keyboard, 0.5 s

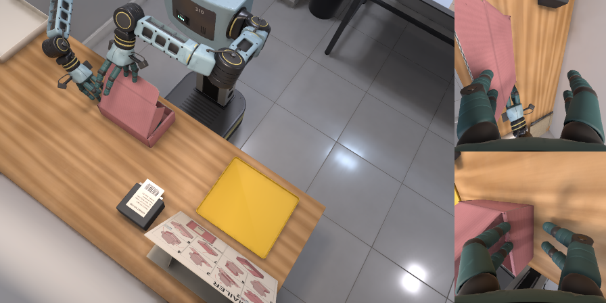R -387 1154 698, 49 80 -34, -66 60 45, 49, tips 18 -38 131, 19 27 130, -19 27 130, -19 -37 130. L -262 933 617, -28 88 -40, -50 -48 -72, 112, tips 19 66 132, 19 -65 131, -19 -65 132, -19 66 131. Base. Camera 1215, 9 92 38, 99 -10 0

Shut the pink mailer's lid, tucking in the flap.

R> thumb 0 -3 0 index 0 4 1 middle 0 4 1 ring 0 -5 2 L> d32 f71 w47 index 0 -2 -1 middle 0 -1 0
